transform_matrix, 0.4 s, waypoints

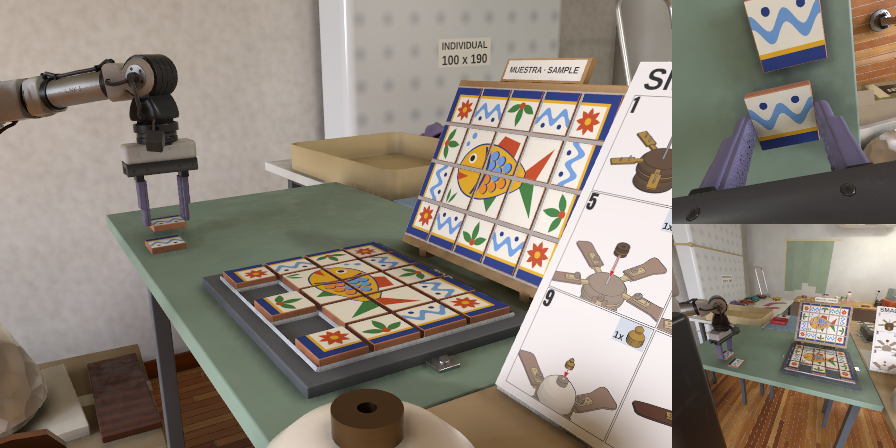R 572 42 36, -1 -1 -100, -98 19 0, 51. Base. Camera 181 -928 285, 59 77 -26, 79 -62 -4
matrix: -0.193 -0.981 -0.006 0.572 -0.981 0.193 -0.006 0.042 0.007 0.005 -1.000 0.036; gripper: 0.051
base: 0.000 0.000 0.000

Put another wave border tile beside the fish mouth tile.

matrix: 0.112 -0.994 -0.007 0.565 -0.994 -0.112 -0.005 -0.020 0.004 0.007 -1.000 0.060; gripper: 0.045
